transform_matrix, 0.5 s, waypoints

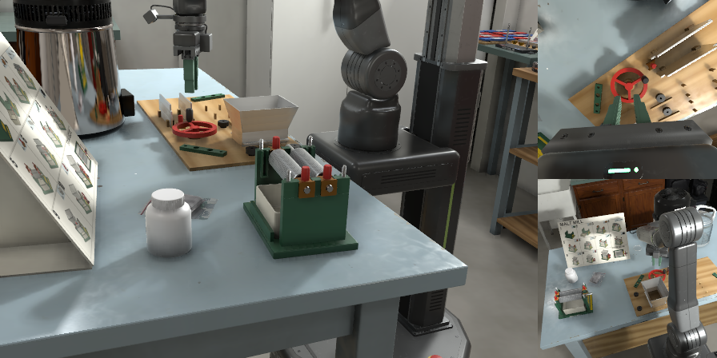R 491 -43 957, 0 0 -100, -47 -88 0, 22. Base. Camera 823 1241 1256, -35 -86 -36, -93 37 3
matrix: 0.882 -0.470 -0.001 0.491 -0.470 -0.882 0.004 -0.043 -0.003 -0.004 -1.000 0.957; gripper: 0.022
base: 0.000 0.000 0.000

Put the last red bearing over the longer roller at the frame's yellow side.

matrix: 0.937 -0.349 -0.004 0.498 -0.349 -0.937 -0.002 -0.123 -0.003 0.003 -1.000 0.907
